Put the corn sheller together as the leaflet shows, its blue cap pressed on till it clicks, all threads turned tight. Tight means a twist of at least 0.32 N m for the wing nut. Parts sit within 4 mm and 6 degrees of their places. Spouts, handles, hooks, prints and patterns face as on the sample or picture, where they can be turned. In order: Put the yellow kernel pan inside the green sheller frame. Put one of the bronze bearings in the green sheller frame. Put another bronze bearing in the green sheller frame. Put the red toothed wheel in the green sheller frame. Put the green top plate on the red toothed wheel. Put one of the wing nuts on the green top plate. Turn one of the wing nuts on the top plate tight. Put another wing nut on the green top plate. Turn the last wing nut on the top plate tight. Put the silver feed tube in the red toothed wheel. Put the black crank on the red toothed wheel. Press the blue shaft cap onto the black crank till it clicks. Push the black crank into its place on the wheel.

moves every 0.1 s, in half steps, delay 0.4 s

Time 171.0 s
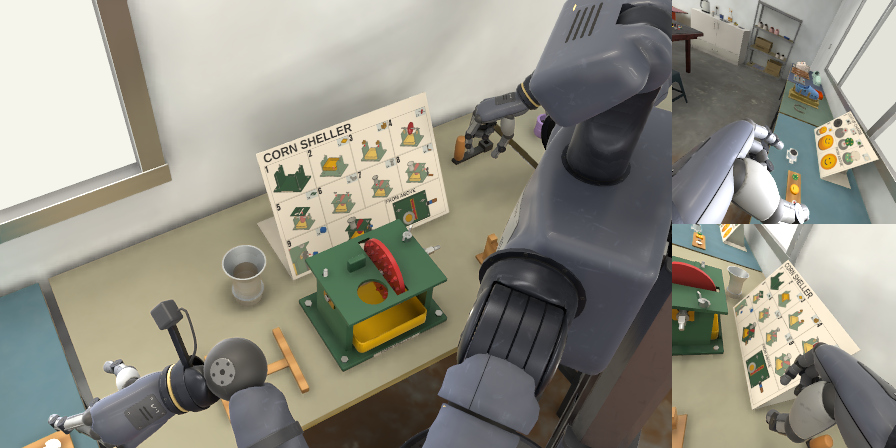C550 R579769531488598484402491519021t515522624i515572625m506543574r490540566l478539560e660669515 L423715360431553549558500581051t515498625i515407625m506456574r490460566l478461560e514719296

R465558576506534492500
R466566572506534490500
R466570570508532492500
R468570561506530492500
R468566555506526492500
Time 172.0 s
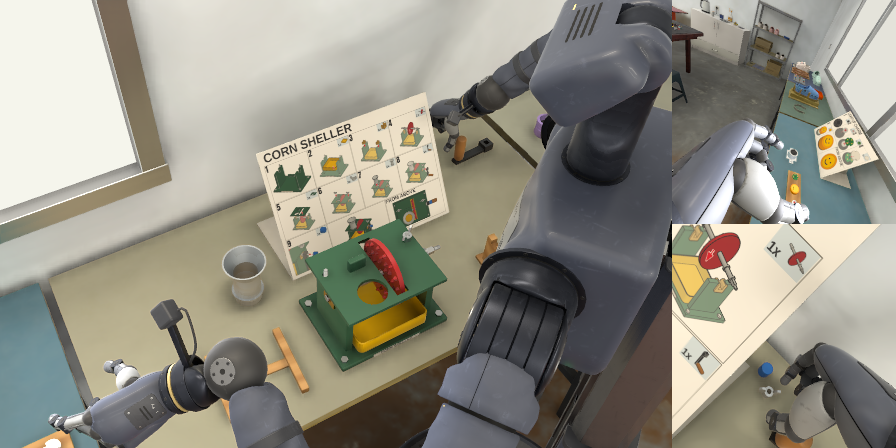C550 R562801570498600497432501574021t515522624i515572625m506543574r490540566l478539560e627690538 L423715361431553549558500581051t515498625i515407625m506456574r490460566l478461560e514719296

hold
hold
R500512500
R500524498
R498532499
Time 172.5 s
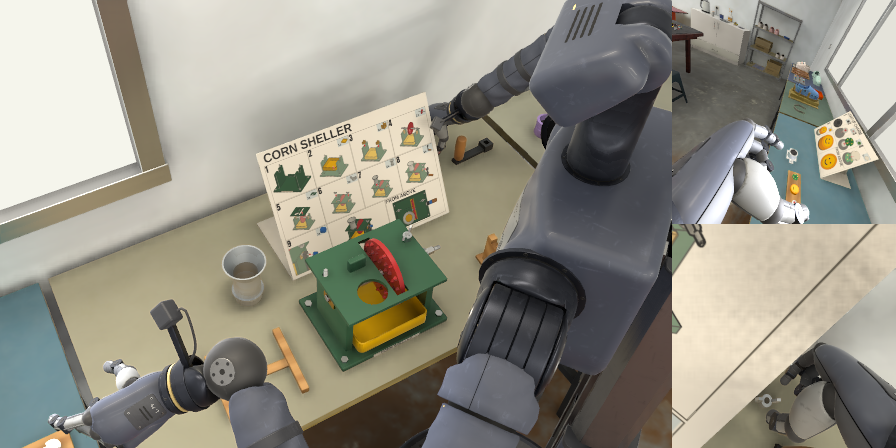C550 R560807575500600500438500578021t515522624i515572625m506543574r490540566l478539560e622696538 L423715360431553549558500581051t515498625i515407625m506456574r490460566l478461560e514719296

R498534500t500504500i500497500
R500530500t500512500i501489500
R502524500t500512500
R500512500t500511500i501489500
Rt500503499i500497499
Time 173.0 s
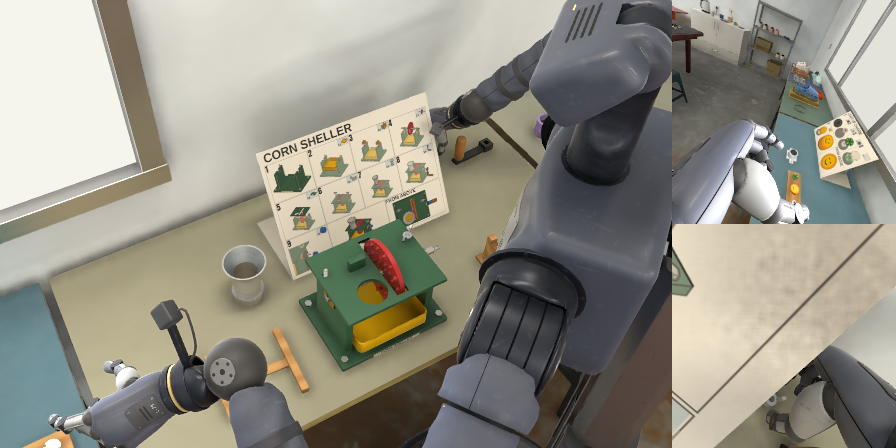C550 R559812575500600500438500578021t515522624i515572625m506543574r490540566l478539560e620702538 L423715360431553549558500581051t515498625i515407625m506456574r490460566l478461560e514719296

Rt501507498i501494498m500500498r500500498l501501498
Rt501510496i501490496m500500497r500500497
Rl501501497
Rt501510497m500500497r500500497
Rm500500497r500500497l501500498
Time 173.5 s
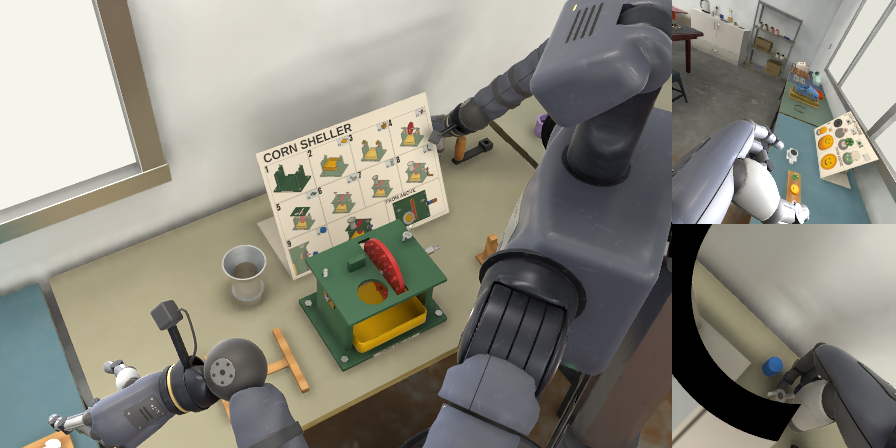C550 R559816574500600500438500578005t515533625i516562626m506544574r490540566l478539560e619704537 L423715360431553549558500581051t515498625i515407625m506456574r490460566l478461560e514719296

Rm500500497l500500498
R500494500m500500497r500500497l500500498
R500482502500500502500
R500464502m500500497r500501497l500501498
R498448500
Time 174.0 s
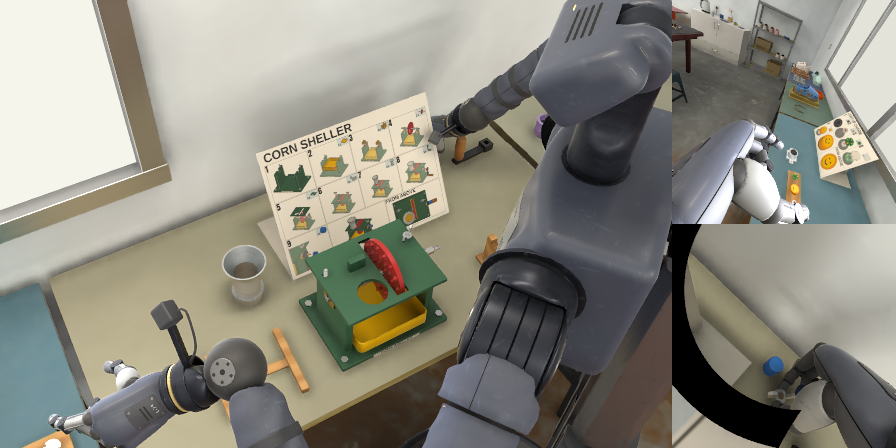C550 R559816574500600500438500578004t515533624i516561625m506544570r490540562l479540556e619704537 L423715360431553549558500581051t515498625i515407625m506456574r490460566l478461560e514719296

R492432502500496500500m500500497r500501498l500501498
R487416505500490500500
R481404507498488500500
R478398503498484500500m500501498r500501499l500501499
R473396500500482500500
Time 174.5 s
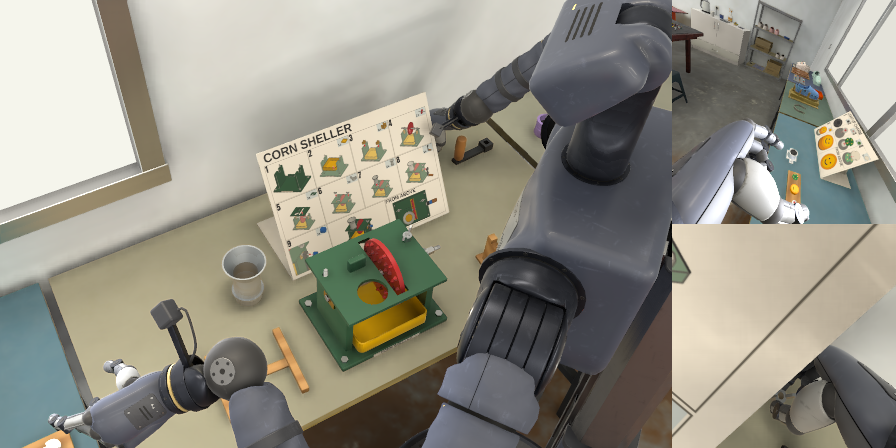C550 R559807575499600500437499578004t515533624i516561625m506544566r490541558l478541553e623696538 L423715360431553549558500581051t515498625i515407625m506456574r490460566l478461560e514719296

R471396499500480500500
R468398495500478500500r499502499
R463400491500478500500
R459402485498476500500
R456404482498472499500
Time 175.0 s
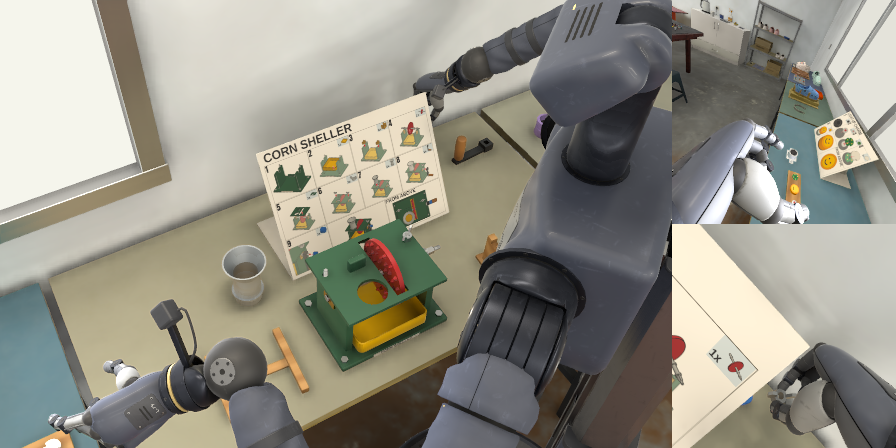C550 R553780576499600500427499569004t515533624i516561625m506545562r490542556l478542551e632682537 L423715360431553549558500581051t515498625i515407625m506456574r490460566l478461560e514719296

R453406475500470500500
R449410469500468500500
R447416461500466500500
R444422456500464500500
R443428450500464500500
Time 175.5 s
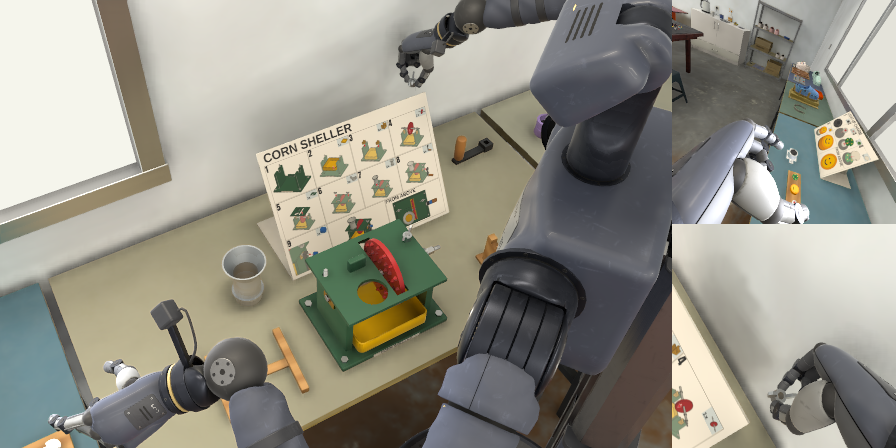C550 R543755573499600500415500552004t515533624i516561625m506545562r489543556l478542551e635678536 L423715360431553549558500581051t515498625i515407625m506456574r490460566l478461560e514719296

R441438444500462500500
R442448440500462500500
R445454435498462500500
R448462432498462500500
R450470430500462500500e444508514
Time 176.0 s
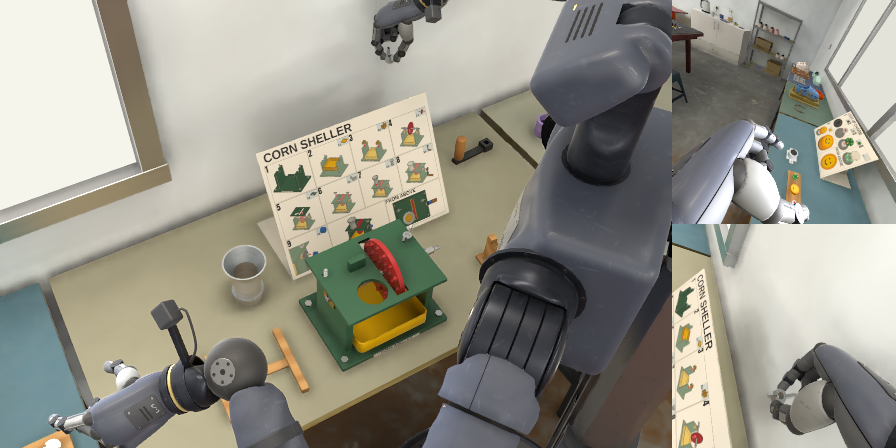C550 R528732562499600500402499522004t515533624i516561625m506545562r489543556l478542551e629680538 L423715360431553549558500581051t515498625i515407625m506456574r490460566l478461560e514719296

R451478428500462500500e441508510
R454482423500462500500e442510508
R458492420500462498500
R460496419498462500500
R464502418498462500500
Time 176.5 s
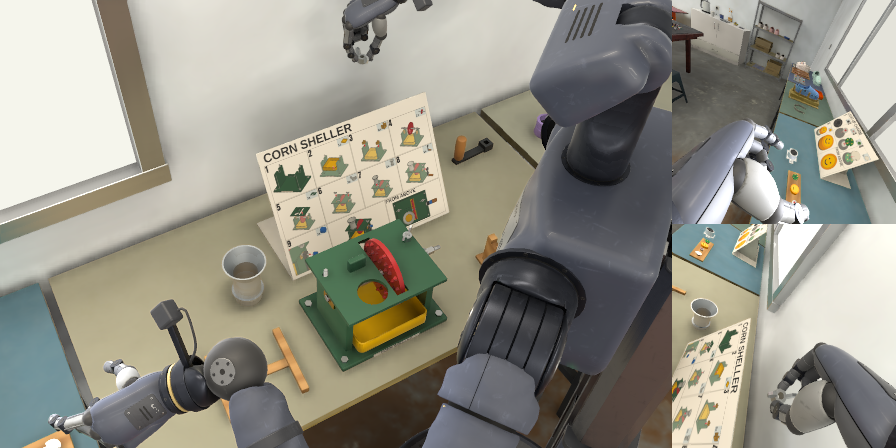C550 R514721544500600500401500485004t515533624i516561625m506545562r489543556l478542551e615685542 L423715360431553549558500581051t515498625i515407625m506456574r490460566l478461560e514719296

R467506415500462500500
R469512415500464500500
R473520414498464500500
R477528413500462500500
R481532412500462500500
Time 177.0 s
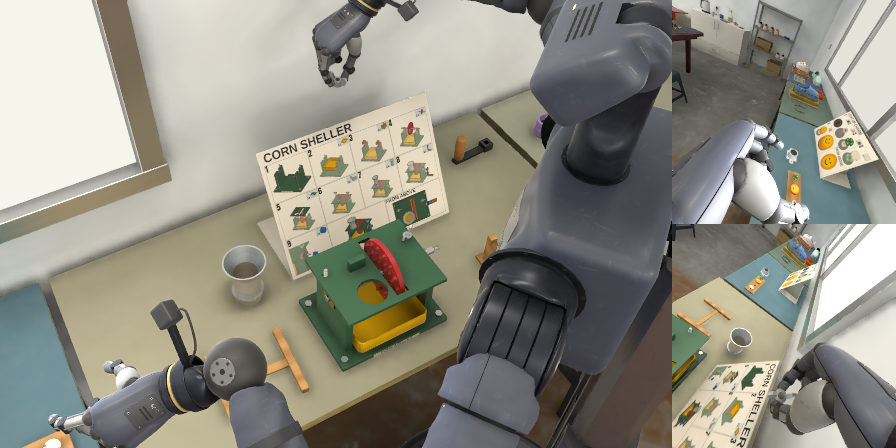C550 R502718522500600500413500450004t515533624i516561625m506545562r489543556l478542551e598689543 L423715360431553549558500581051t515498625i515407625m506456574r490460566l478461560e514719296

R482540412498462500500e442518483
R487548413498462500500
R492556416500462500500
R496566418500464500500
R502572423500466500500
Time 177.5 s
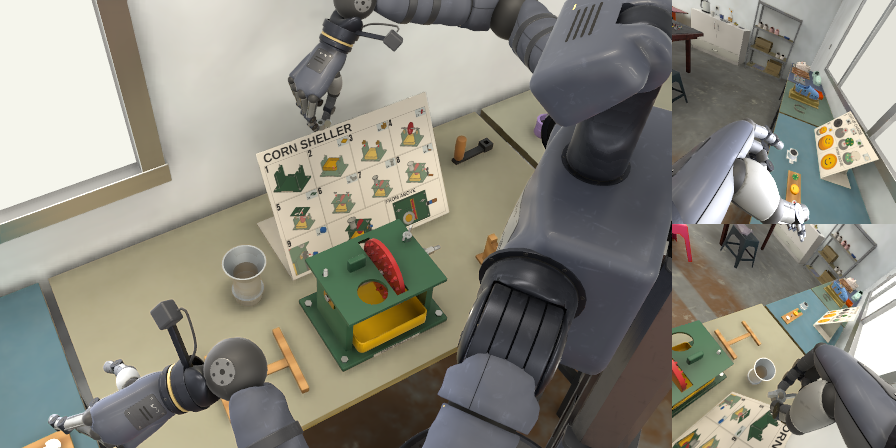C550 R495724498500600500436500423004t515533624i516561625m506545562r489543556l478542551e581695540 L423715360431553549558500581051t515498625i515407625m506456574r490460566l478461560e514719296

R507578428500466502500
R511586436500468502500
R513592445498472500500
R516590455498474500500e483540473
R518588465500478500500e488534476
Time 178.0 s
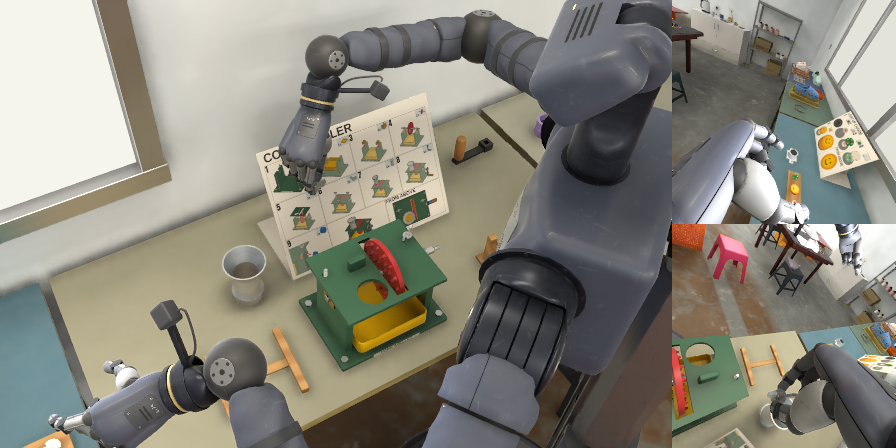C550 R493741474501600500467500406004t515533624i516561625m506545562r489543556l478542551e567703533 L423715360431553549558500581051t515498625i515407625m506456574r490460566l478461560e514719296

R515572476500484500500
R511548485500490500500
R506526492500494502500
hold
hold
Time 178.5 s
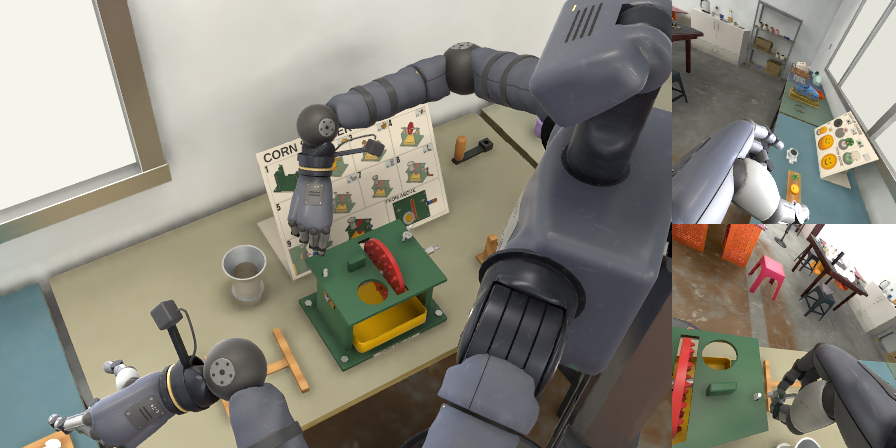C550 R496766460500600500494500400004t515533624i516561625m506545562r489543556l478542551e561715526 L423715360431553549558500581051t515498625i515407625m506456574r490460566l478461560e514719296

hold
hold
R500506500
R500514502
R500518500
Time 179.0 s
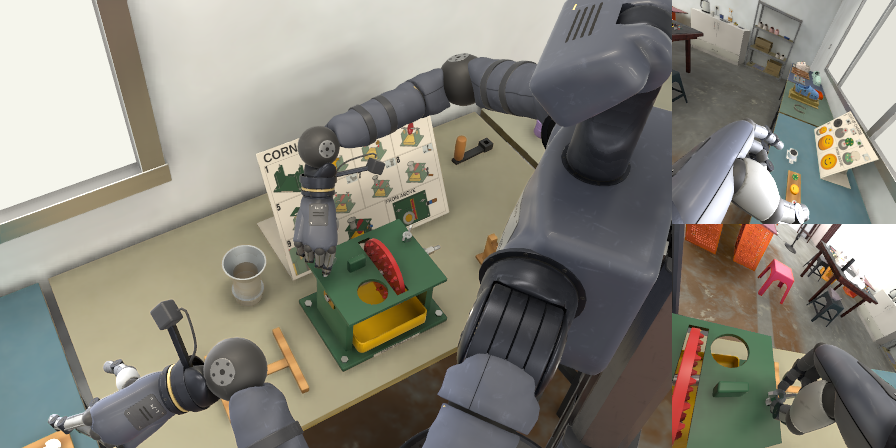C550 R498773458500600500499500400004t515533624i516561625m506545562r489543556l478542551e561718523 L423715360431553549558500581051t515498625i515407625m506456574r490460566l478461560e514719296

R500518500
R500516500
R500512500
hold
Rt500510497
hold
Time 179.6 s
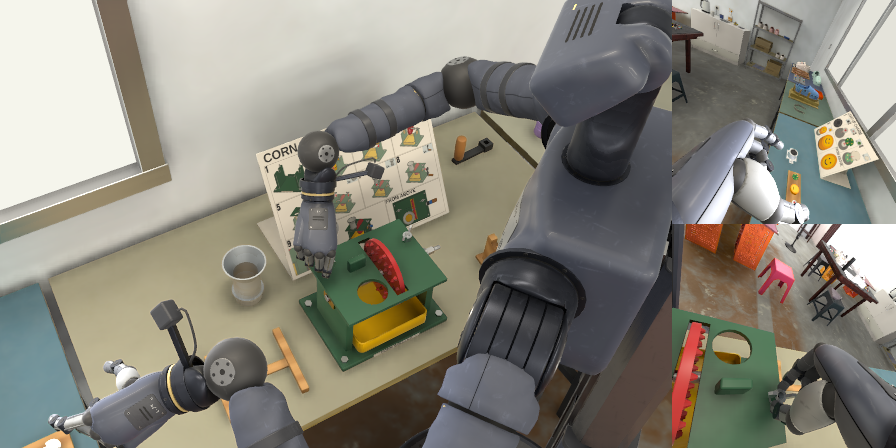C550 R498777458500600500499500400004t515533624i516561625m506545562r489543556l478542551e562720522 L423715360431553549558500581051t515498625i515407625m506456574r490460566l478461560e514719296

hold
Rt500505499i501495499
Rt501500500i500499500
Rt500498500i500502500
R500502500t500497500i500503500
Rt500496500i500504500
Rt500491500i500508500m500500502r500499502l500499501
Rm500498507r501496504l501497503
Rt500494500i499506500m500499508r500499505l500499503
Rm500499507r500499503l501499505
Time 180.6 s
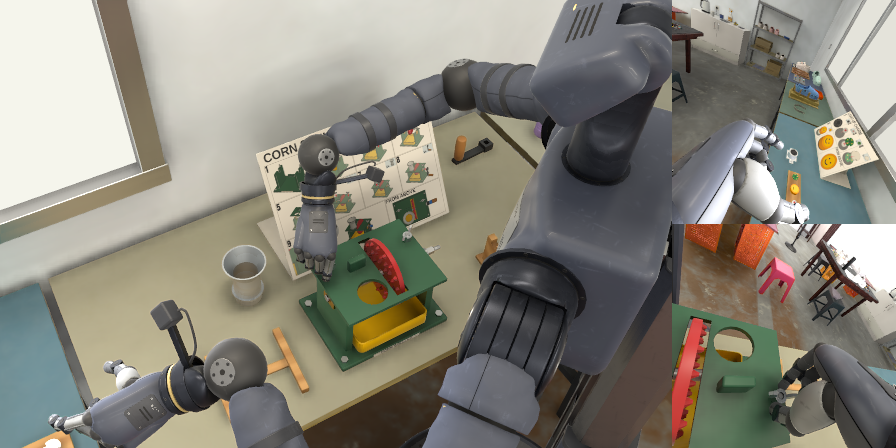C550 R498778458500600500499500400008t515531624i516563625m506545562r489543556l478542551e562720522 L423715360431553549558500581051t515498625i515407625m506456574r490460566l478461560e514719296

Rm500500505r500501505l501499504
R499496496m500500502l501499504
R500488490m500500502
R508488484501504498500m500500502r500500502l500500502
R525494477501514498500
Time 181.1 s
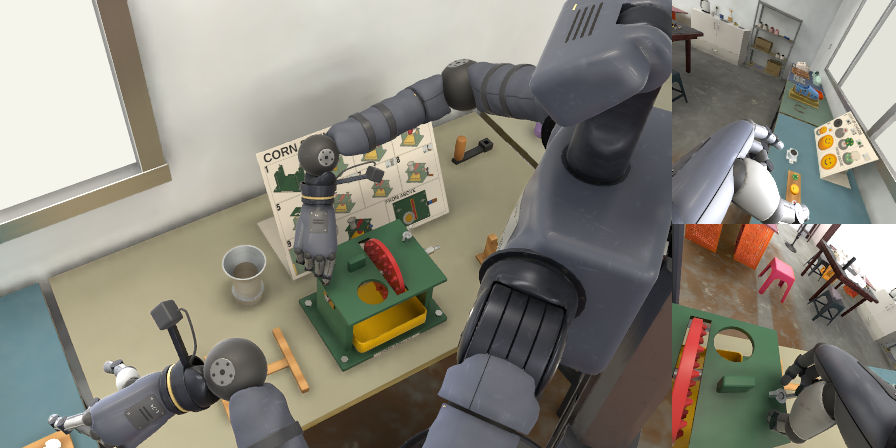C550 R498778458500600500499500400020t515522624i515572625m506543571r490541561l478540556e562720522 L423715360431553549558500581051t515498625i515407625m506456574r490460566l478461560e514719296

R528498472500522500500r500499501
R515498470498522500500r500499501
R501500469498522500500t504503500
R488500468500524500500t504505500
R476500471500524500500t504506500
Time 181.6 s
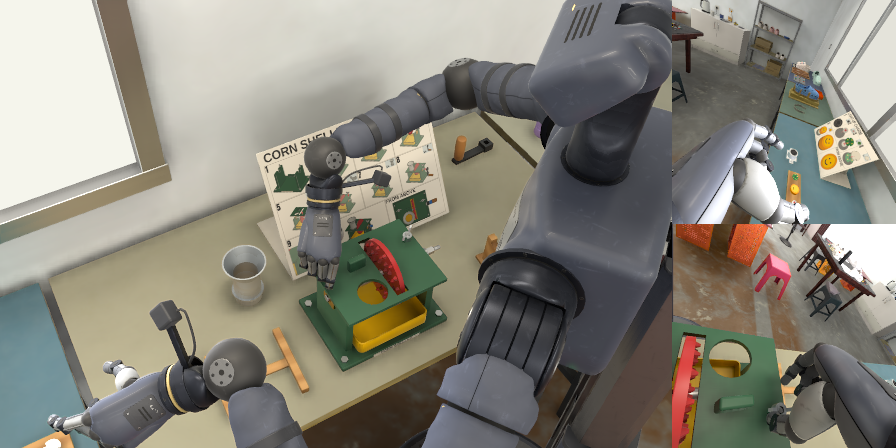C550 R501776454501600501492501400023t512520624i515572625m506543574r490541565l478539560e562720523 L422715360431553549558500581051t515498625i515407625m506456574r490460566l478461560e514719296

R466500479500522500500t503508500
R463500493500522500500t501508499
R462500505500524502500t499507499e489496497
R465500517499524502500t497506499
R471500526498522500500
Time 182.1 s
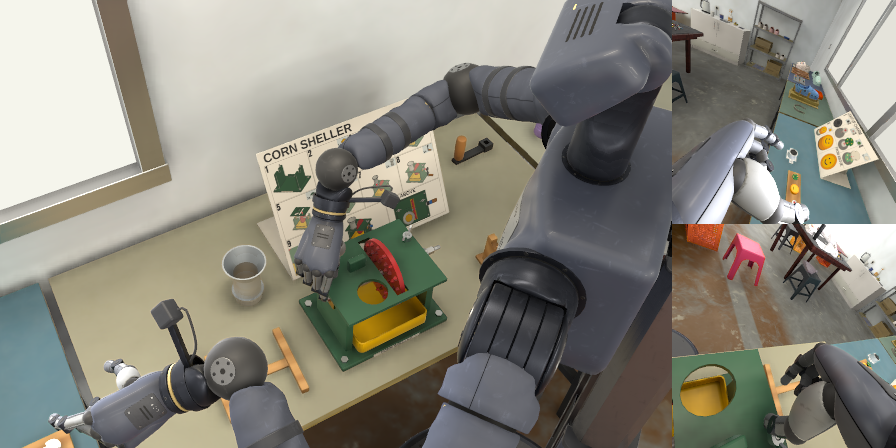C550 R498776447501600500470500405025t517517625i515572625m506543574r490540566l478539560e563722522 L423715360431553549558500581051t515498625i515407625m506456574r490460566l478461560e514719296

R481502533500522500500t495502500
R491502537500522500500t495499500
R503502536500522500500t495497500
R514502532500522500500t495494500
R524502523500522500500t497492501
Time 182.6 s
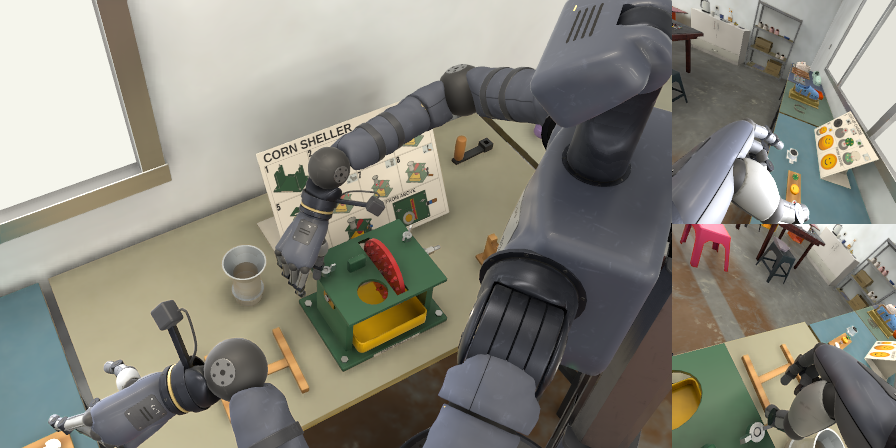C550 R490776450501600499450500413016t519527624i515572625m506543574r490540566l478539560e561722521 L423715360431553549558500581051t515498625i515407625m506456574r490460566l478461560e514719296

R530502513500522500500t498491501
R532502503500522500500t500491501
R529502491500522500500t502493501
R522502482502522500500t503494501
R515500476502522500500t504496500
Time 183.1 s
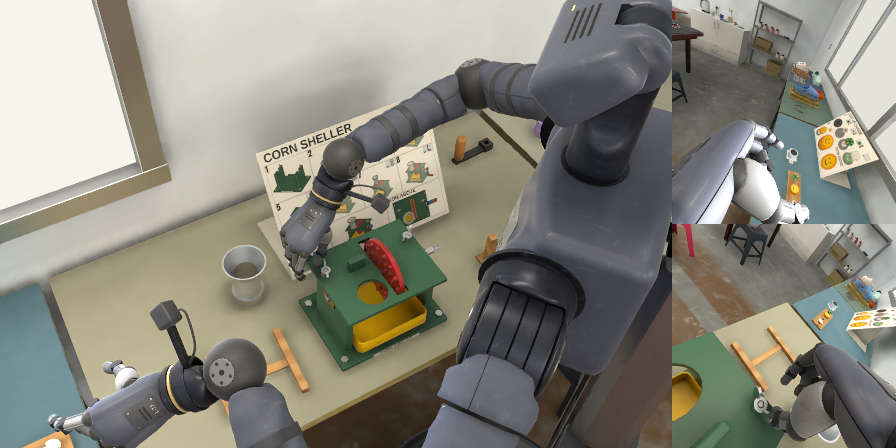C550 R492776458500600499433500426017t512526624i515572625m506543574r490540566l478539560e569722525 L422715360431553549558500581051t515498625i515407625m506456574r490460566l478461560e514719296

R505500470500522500500t505497500
R494500468498524500500t506499500
R483500473500524500500t506501500
R474498480500522500500t506503500
R470498487500522500500t505505500
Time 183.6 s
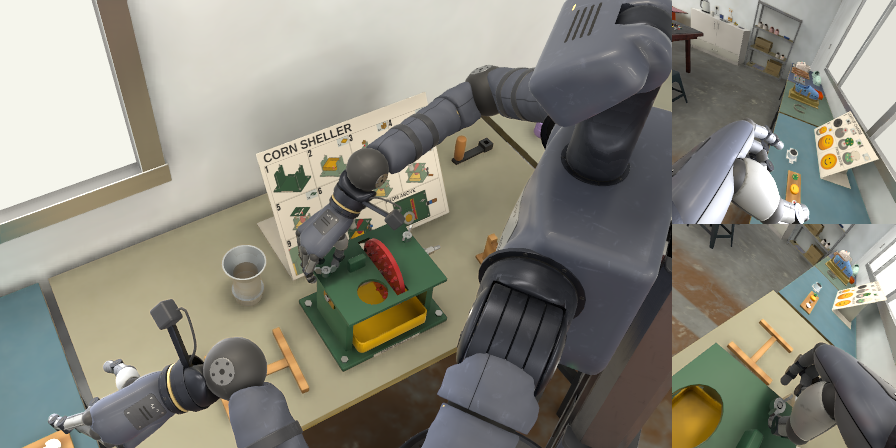C550 R497776455500600500418500442024t511518624i515572625m506543574r490540566l478539560e574726525 L423715361431553549558500581051t515498625i515407625m506456574r490460566l478461560e514719296

R467500498500522500500t505507500
R466500511500522500500t503509500
R470498522500522500500t501510500
R479498530500524500500t499510499
R488500536500524502500t497509499
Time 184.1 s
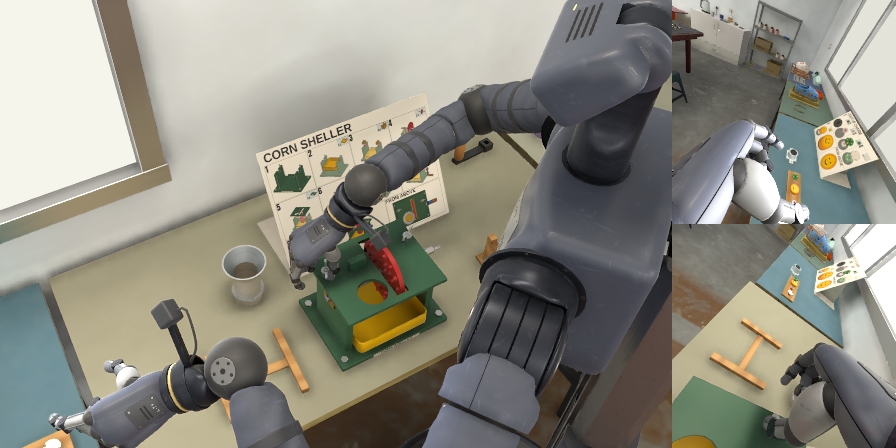C550 R492777451500600500408500461028t516514625i515572625m506543574r490540566l478539560e571732518 L423715361431553549558500581051t515498625i515407625m506456574r490460566l478461560e514719296

R499500539500522502500t496507499
R511500538500522500500t494504499e519498512
R520502532500522500500t493500500e523500511
R528502522502522500500t493497500
R533502510502522500500t494495501
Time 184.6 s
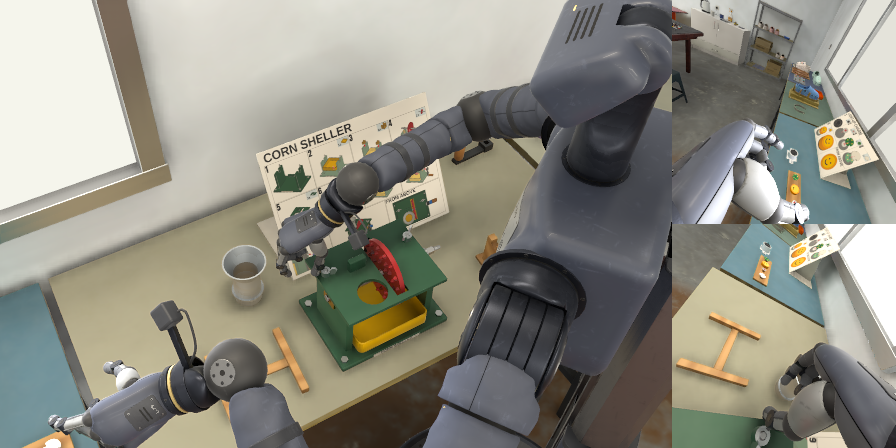C550 R487776458500600499401500485017t521526624i515572625m506543574r490540566l478539560e571734517 L423715360431553549558500581051t515498625i515407625m506456574r490460566l478461560e514719296

R533502498500522500500t495493501
R528502487500522500500t497491501
R521500478500522500500t500491501
R512500472500522500500t502492501
R501500469500522498500t503493501
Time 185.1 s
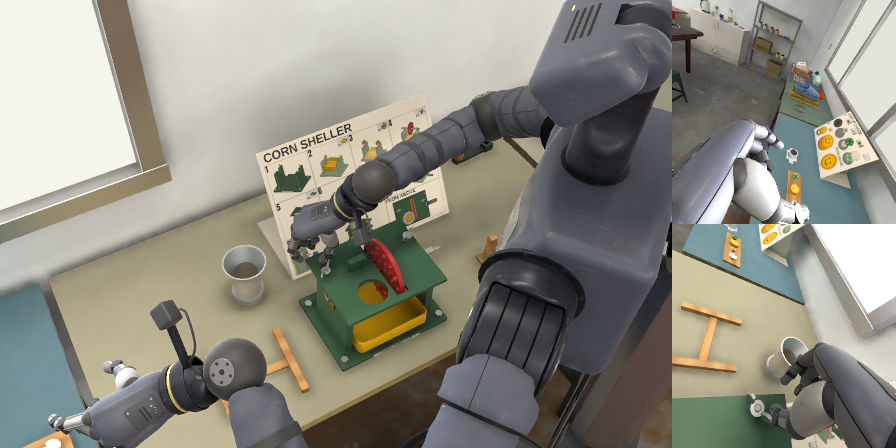C550 R494777463500600500400500507015t512528624i515572625m506543574r490540566l478539560e577736517 L423715360431553549558500581051t515498625i515407625m506456574r490460566l478461560e514719296

R490500469500522498500t504495501
R481500474500522500500t505497500
R475500483500522500500t506499500
R470498495500522500500t507500500
R468498506500522500500t507503500
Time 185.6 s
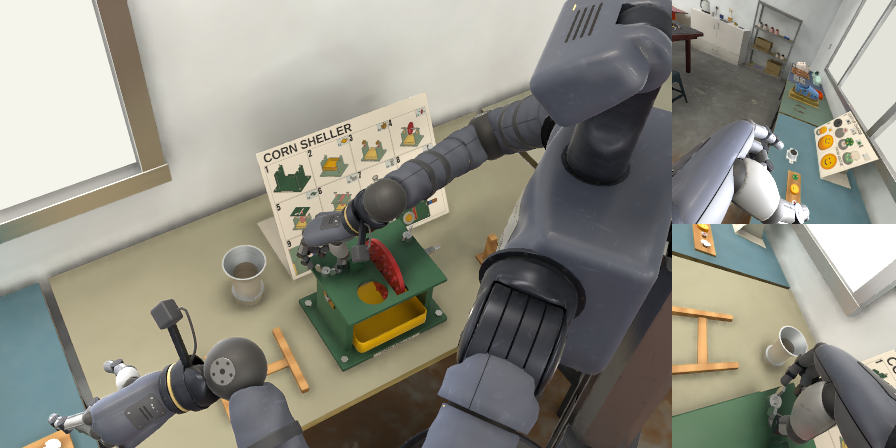C550 R496777458500600500403500526023t510519624i515572625m506543574r490540566l478539560e576741511 L423715361431553549558500581051t515498625i515407625m506456574r490460566l478461560e514719296

R471498515500522502500e478498485
R477498524500522502500t505507500
R485498532500524500500t504508500
R496500536500524500500t502510499
R507500537500522502500t499510499
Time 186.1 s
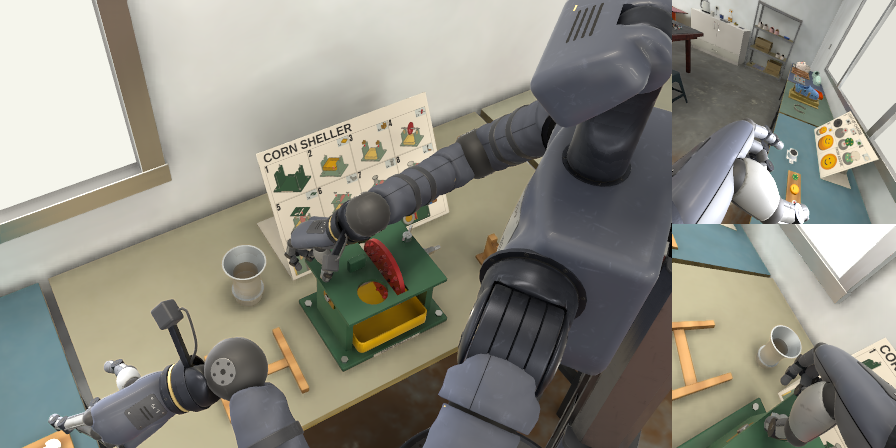C550 R490777457501600500411501546028t515515625i515572625m506543574r490540566l478539560e569745502 L423715360431553549558500581051t515498625i515407625m506456574r490460566l478461560e514719296

R514500532500522500500t497510499
R517500519500522500500t495508499
R514500507500516500500t494505499
R507500502500508500500t493502499
Rt493500500
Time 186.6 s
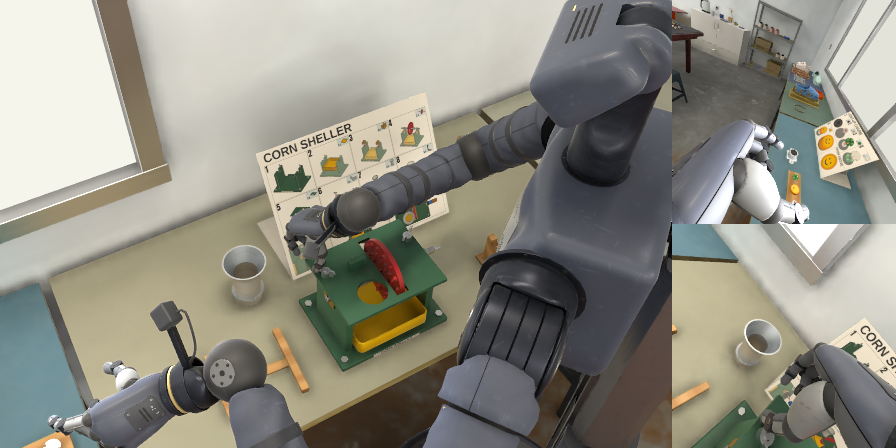C550 R489777465500600500423500564022t521520625i515572625m506543574r490540566l478539560e569745501 L423715360431553549558500581051t515498625i515407625m506456574r490460566l478461560e514719296

Rt494498500
Rt494496500
Rt495496500
Rt496495501
hold
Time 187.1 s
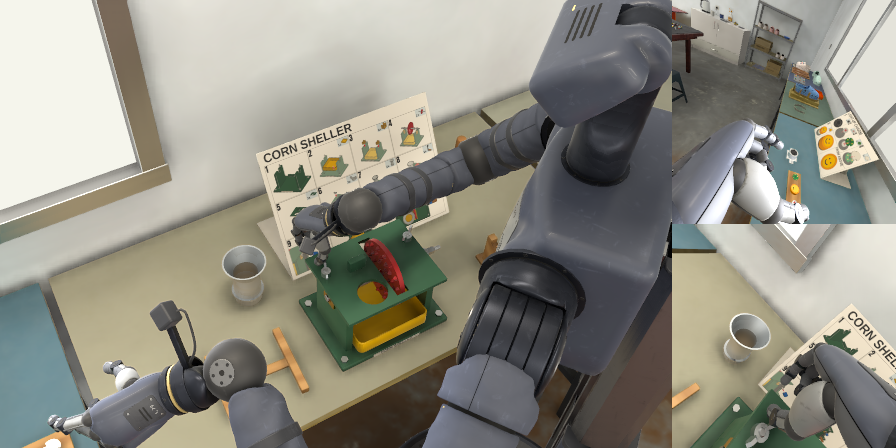C550 R491777467500600499430500572015t516527624i515572625m506543574r490540566l478539560e570747500 L423715360431553549558500581051t515498625i515407625m506456574r490460566l478461560e514719296

Rt497495501
hold
Rt498495500
hold
R504500499t499495500
